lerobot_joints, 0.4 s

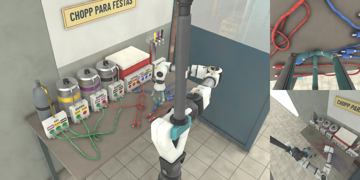R joints 80 82 -79 109 -94 86 -24, 440 -391 817, 0 0 -100, -62 -78 0, 2, tips 0 -5 200, 5 2 200, -10 7 200. Torso joints 267. Base. Camera -387 685 1973, 56 -56 -61, -70 -71 1
{"j1.pos": 80.2, "j2.pos": 81.7, "j3.pos": -79.0, "j4.pos": 109.1, "j5.pos": -94.2, "j6.pos": 86.1, "j7.pos": -24.2, "grip.pos": 1, "thumb_x.pos": 0.0, "thumb_y.pos": -4.9, "thumb_z.pos": 200.1, "index_x.pos": 4.5, "index_y.pos": 2.1, "index_z.pos": 199.9, "middle_x.pos": -9.9, "middle_y.pos": 6.9, "middle_z.pos": 200.0, "t1.pos": 267.5, "forward.pos": 0.0, "left.pos": 0.0, "turn_left.pos": 0.0}

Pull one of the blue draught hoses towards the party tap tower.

{"j1.pos": 83.7, "j2.pos": 83.2, "j3.pos": -75.2, "j4.pos": 106.2, "j5.pos": -91.2, "j6.pos": 92.6, "j7.pos": -28.7, "grip.pos": 8, "thumb_x.pos": 0.0, "thumb_y.pos": 11.7, "thumb_z.pos": 193.6, "index_x.pos": -14.6, "index_y.pos": -8.3, "index_z.pos": 190.4, "middle_x.pos": 10.1, "middle_y.pos": -6.4, "middle_z.pos": 191.4, "t1.pos": 267.5, "forward.pos": 0.3, "left.pos": 0.1, "turn_left.pos": 0.0}
